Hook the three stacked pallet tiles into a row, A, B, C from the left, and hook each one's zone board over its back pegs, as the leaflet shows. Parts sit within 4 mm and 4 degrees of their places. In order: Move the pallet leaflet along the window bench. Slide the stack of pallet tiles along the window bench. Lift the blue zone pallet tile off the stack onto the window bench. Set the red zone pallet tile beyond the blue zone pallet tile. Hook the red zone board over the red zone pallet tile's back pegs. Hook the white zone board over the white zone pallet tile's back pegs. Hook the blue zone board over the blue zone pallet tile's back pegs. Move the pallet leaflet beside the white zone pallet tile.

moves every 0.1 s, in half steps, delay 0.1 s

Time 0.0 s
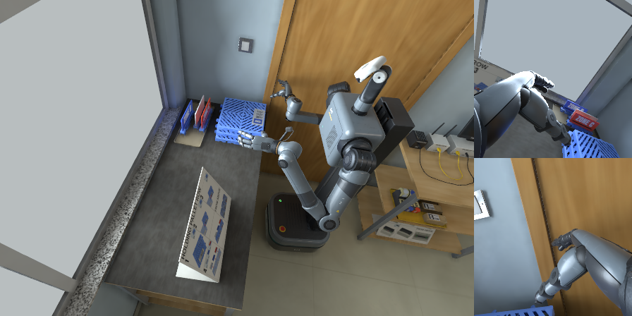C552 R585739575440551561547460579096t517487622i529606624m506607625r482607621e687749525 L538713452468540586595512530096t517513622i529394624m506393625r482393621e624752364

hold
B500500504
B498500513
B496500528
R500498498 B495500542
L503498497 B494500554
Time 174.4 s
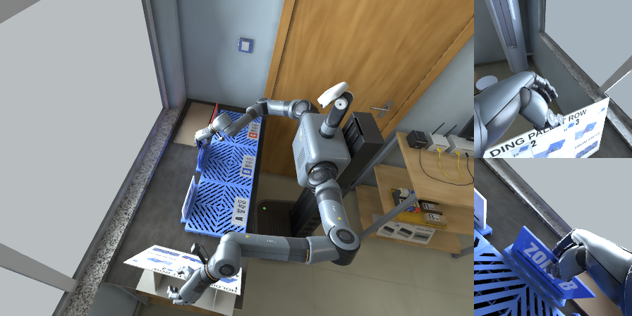C552 R476770470497600497400497495000t517538623i524556624m506553625r487550621e564743537 L472721293445575536533480592036t517480624i526427625m506427625r485427621e598686312

R504510501
R500510500t502527488i499483492r500497499
R500510500
R500510500
R500510500
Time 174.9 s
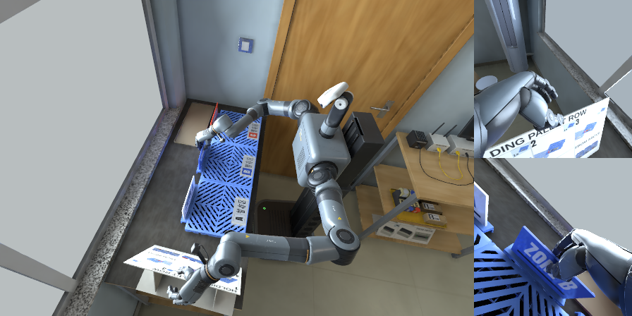C552 R477772470497600497400497495000t517538623i524556624m506553625r487550621e565744537 L472721293445575536533480592036t517480624i526427625m506427625r485427621e598686312

R500510500
R500510500
R500510500
R500508500
R500506500
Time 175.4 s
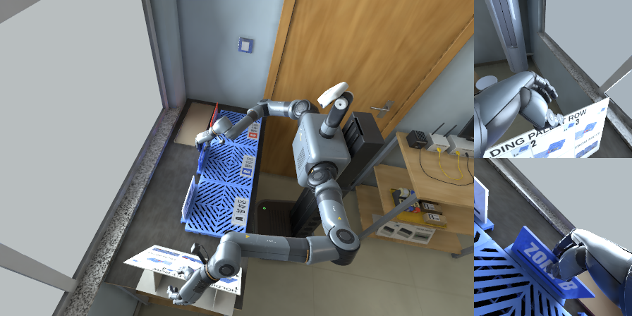C552 R477775470497600497400497495000t517538623i524556624m506553625r487550621e566746537 L472721293445575536533480592036t517480624i526427625m506427625r485427621e598686312

hold
hold
R500500500
hold
hold
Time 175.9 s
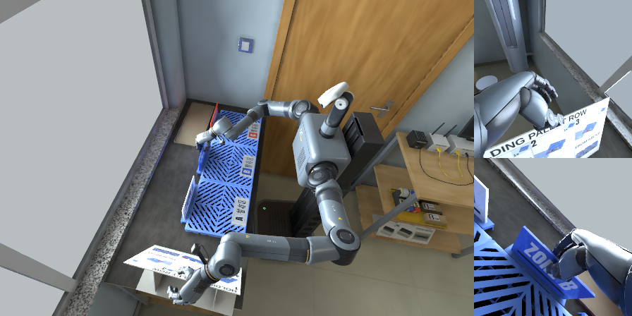C552 R477776470497600497400497495000t517538623i524556624m506553625r487550621e566746536 L472721293445575536533480592036t517480624i526427625m506427625r485427621e598686312

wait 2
Rt501515494i499491496m500494497r500498499 L504524507500502500500t500494500i499505500m500505500r500505500
Rt500501500i500499500m500499500r500499500 L506548516500504500500
Rt500499500i500501500m500501500r500501500 L508552518t500494500i499505500m500506500r500505500
Rt500499500i500502500m500502500r500502500 L506542516t500495500i499506500m500506500r500505500
R500502500t500499500i500502500m500502500r500503500 L506538516i499506500m500506500r500505500
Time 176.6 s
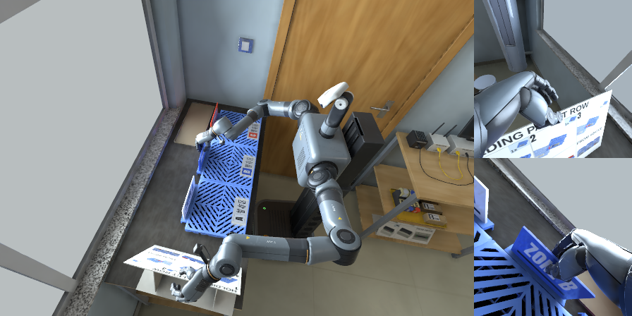C552 R477775470497600497400497495003t517536624i524557625m506553625r487550621e566746536 L473729295445575537534480592026t517474624i525432625m506432625r485431621e600686312

R500498500t500498500i500502500m500503500r500503500 L504538517t500496500i499506500m500506500r500505500
R500478500t500492500i501507500m500510500r499510500 L504538517t500496500i499506500m500506500r500505500
R500456500t500487500i501513500m500511499r499514500 L504536517t500496500i499506500m500506500r500505500
R500444500t500484500i502517500m500514499r498518500 L503522511t499495500i499506500m500506500r500505500
R503442503t500483500i502518500m500515500r498517500 Lt499495500i500503500m500506500r500506500
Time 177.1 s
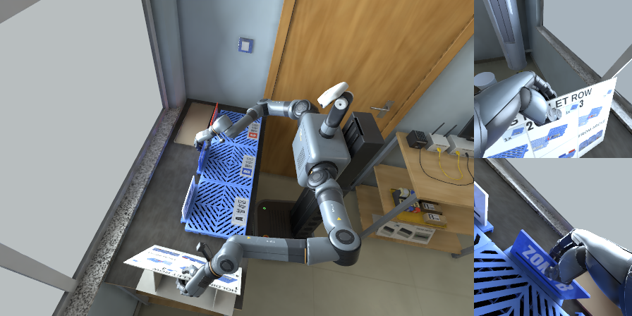C552 R477771470497600497400497495019t517528624i525565625m506563625r486560621e565744537 L475739300445575537534480592010t517468624i525441625m506442625r486439621e600686312

R514448520499500498500t500487500m500515501r499512500 Lt500495500i500501499m500505499r500506500
R528456538499500496500m500512500r499511500 Lt500495500r501506500
R543464560500500492500t500497500
R554470573499500489500 Lt501490497i499509498m500503499r501506500
R557474578497498489500r500502500 Lt503480492i499515495m500506497
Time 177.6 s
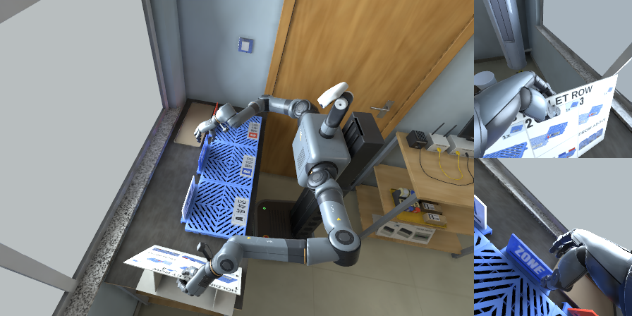C552 R482758478500600497400500495055t517511624i527583625m506582624r484581621e568739542 L475740300445575537534480592001t517463624i524442625m506448625r487448621e600686312

R557474578499498489500e563470553 Lt504473486i498520492m500509495
R557474578499500489500
R557474578499500487500 Lt503473487i498520491m500510495
R557474578499500487500 Lt503474488
R554474573499500489500
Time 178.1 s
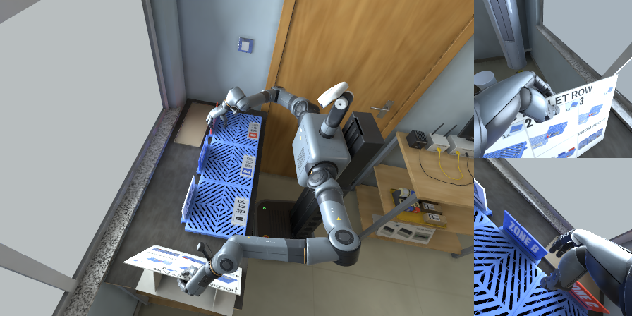C552 R498751499509599495401509494056t517510624i527583625m506583624r484583621e585733556 L475740300445575537534480592000t517460623i524444625m506449624r487452621e600686312

R535484544
R513494515501500496500
R500500502
hold
hold
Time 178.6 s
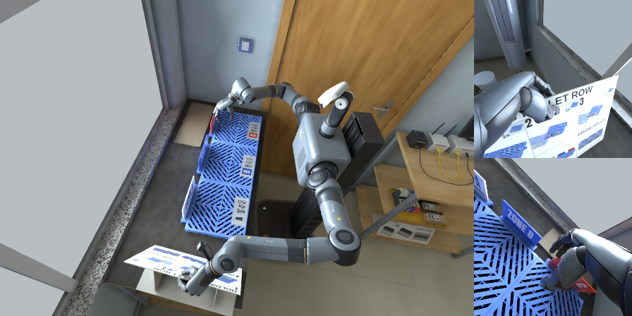C552 R505748509514599494401513494056t517510624i527583625m506583624r484583621e594729560 L475740300445575537534480592000t517461623i524445625m506449624r487452621e600686312

hold
R501502502
R501502502 L502496500
hold
hold
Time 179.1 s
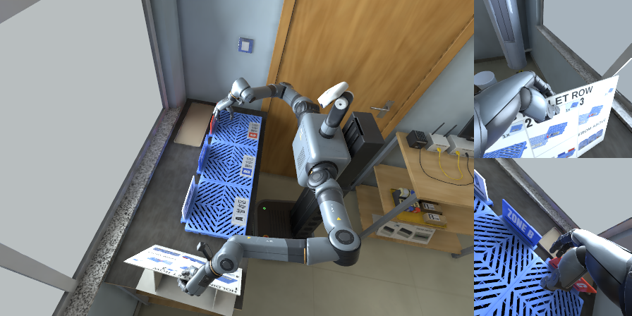C552 R505748509514599494401514495056t517510624i527583625m506583624r484583621e594729560 L475740300445575537534480592000t517461623i524445625m506449624r487452621e600686312

hold
L503492513
L506486526
L509482537
L512478542r500505497
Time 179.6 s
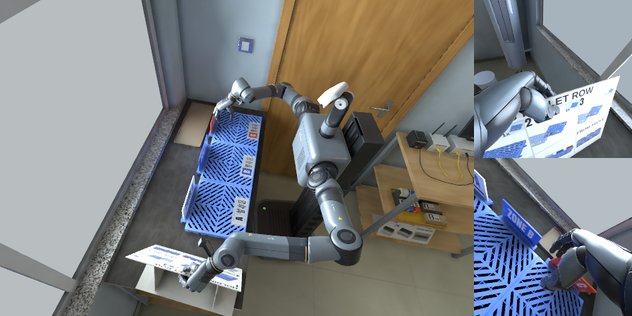C552 R505748509514599494401514495056t517510624i527583625m506583624r484583621e594729560 L476738304445575537534480592000t517461623i524445625m506449624r487452622e601685312

L510472542
L512464536500502500500
L531454518500510500500t504472487i499516493
L553448503500520500500
L567448494500528500500
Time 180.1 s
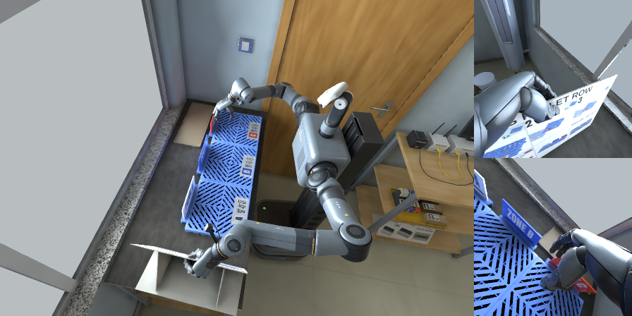C552 R505748510514599494401514495056t517510624i527583625m506583624r484583621e594729560 L481730312447575539538481590000t516461623i524446624m506449624r487452621e606681314

L571456495502532500500
L562470499502534499500
L550484504500536498500r500503499
L541494508500538498500
L541498510500538498500
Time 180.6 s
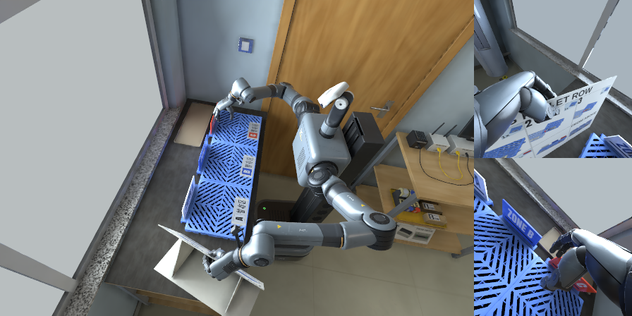C552 R505748509514599494401514495056t517510624i527583625m506583624r484583621e594729560 L498722313461575553564480575000t516461623i524446625m506449624r487452621e622672320

L540498512500538500500
L540498514500536500500
L533498516500536498500
L526500521500538498500
L514500528502538500500
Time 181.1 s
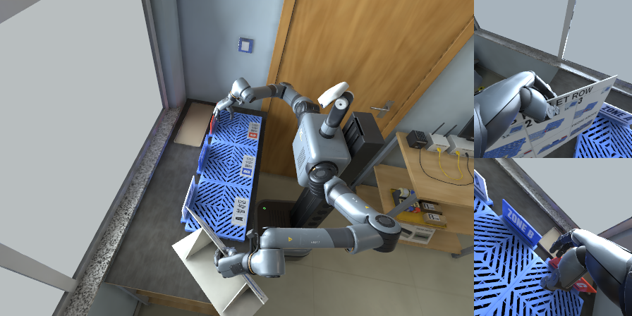C552 R505748510514599494401514495056t517510624i527583625m506583624r484583621e594729560 L508721317481576563585481549000t516461623i524446625m506449624r487452621e627675319

L506498534502538500500
L499498539500538498500
L492498541500536498500
L489498545500536498500
L489498545500536500500
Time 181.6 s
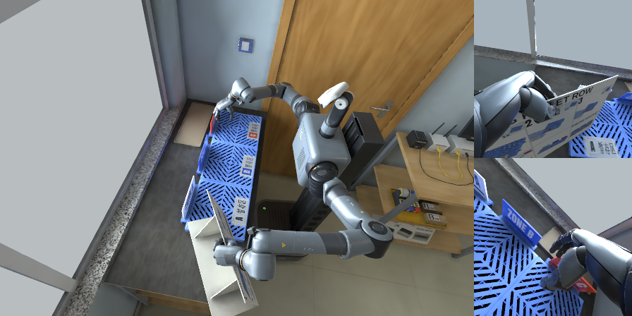C552 R505748509514599494401514495056t517510624i527583625m506583624r484583621e594729560 L509722327504575566597480517000t516462623i524446625m506449624r487452621e621679316

L489498545500536500500
L488498547500536500500
L487498554500532500500
L483498562500526498500
L476498572500522498500
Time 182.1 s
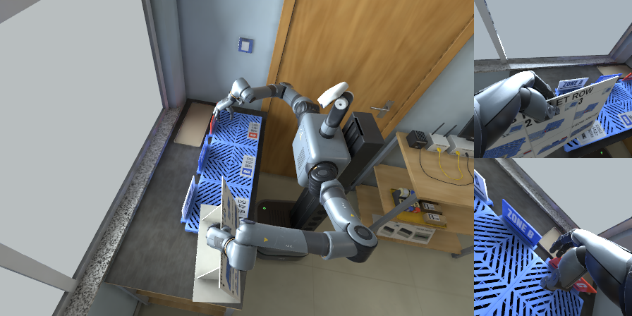C552 R505748509514599495401514495056t517510624i527583625m506583624r484583621e594729560 L507722340525576561597480485000t516462623i524446625m506449624r487452621e609681313

L470498581502516500500
L465498590502512500500t505472487r500504498
L463502590500508500500
L456512569
L452526544500502500500
